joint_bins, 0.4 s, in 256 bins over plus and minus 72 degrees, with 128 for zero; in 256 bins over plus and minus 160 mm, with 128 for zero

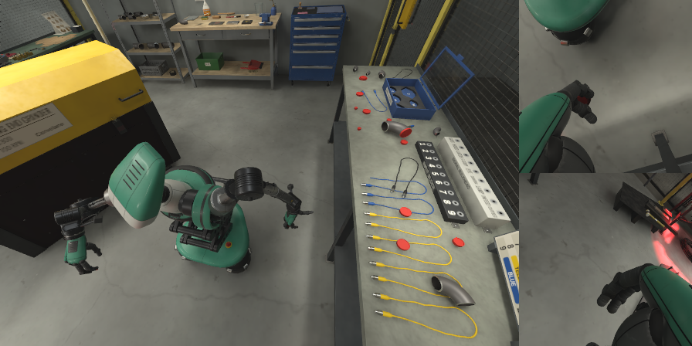R joints 70 62 -7 142 80 -100 37, 462 -196 817, 0 1 -100, 93 38 1, 42, tips 15 18 124, 23 75 125, 6 75 125, -10 40 66, -22 39 59. L joints 23 147 -113 123 39 27 -37, -21 589 638, -22 64 -73, -20 71 68, 96, tips 15 37 106, 21 -130 107, 4 -103 125, -13 -131 104, -28 -70 109. Torso joints 17. Base. Camera 546 583 1647, -62 -22 -75, -26 96 -7

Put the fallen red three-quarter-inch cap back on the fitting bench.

128 128 128 128 128 128 128 111 128 128 128 128 128 128 128 128 128 128 128 128 128 128 128 96 128 114 128 184 154 87 255 128 128 128 128 128 128 128 128 128 128 128 128 128 128 128 128 128 128 128
